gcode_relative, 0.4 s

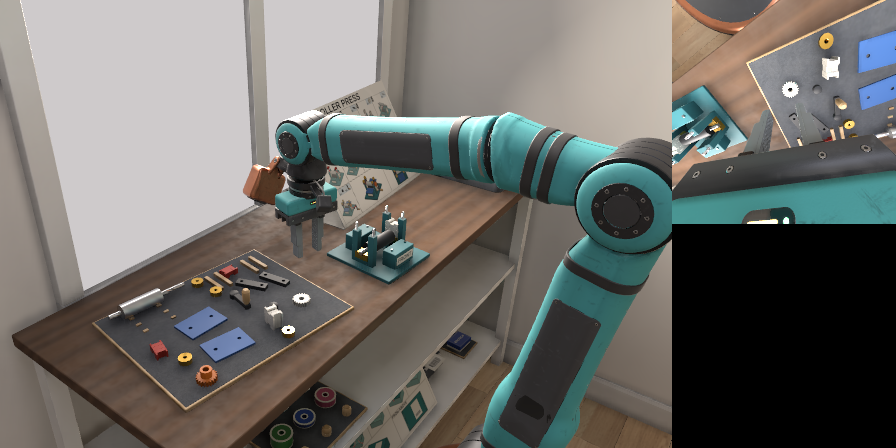R 477 -127 138, 0 -1 -100, 50 87 -1, 33. Camera 32 795 740, 34 -81 -47, -92 -39 2

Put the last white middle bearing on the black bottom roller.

G91 G1 X19.6 Y67.0 Z-41.7 A0.1 B0.4 C-2.9 S33.4
